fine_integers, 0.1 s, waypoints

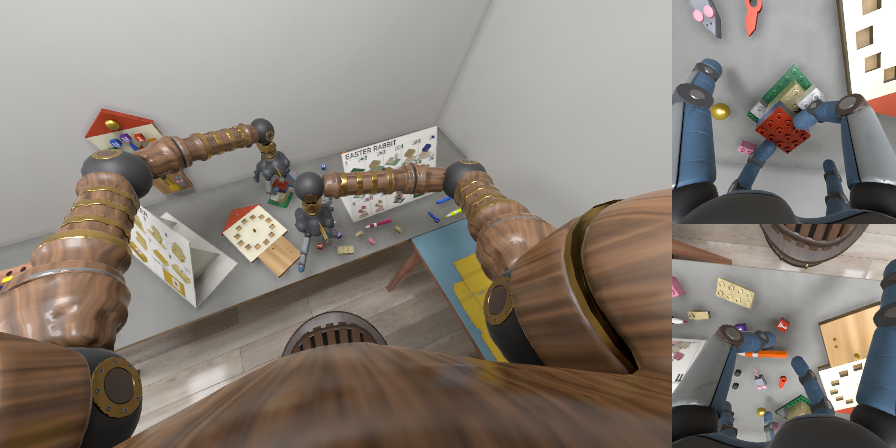R 488 -9 103, 0 0 -100, 48 88 0, 39, tips 0 -30 178, 146 0 158, 0 29 179, -146 0 158. L 782 120 64, -1 0 -100, -89 46 1, 41, tips 0 30 161, 115 0 177, 0 -30 161, -115 0 177. Base. Camera 103 -12 857, 48 -9 -87, -18 -98 0
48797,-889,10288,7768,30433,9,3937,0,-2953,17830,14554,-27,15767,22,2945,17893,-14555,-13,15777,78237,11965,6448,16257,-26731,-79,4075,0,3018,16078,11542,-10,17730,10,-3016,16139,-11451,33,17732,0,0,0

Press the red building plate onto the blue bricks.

48688,-817,10361,7713,30308,101,3918,0,-2904,17809,14562,-28,15758,21,2939,17867,-14493,-14,15826,78193,11900,6050,16261,-26773,-152,4028,0,3126,16011,11559,-10,17679,10,-2963,16025,-11544,33,17726,3,2,3
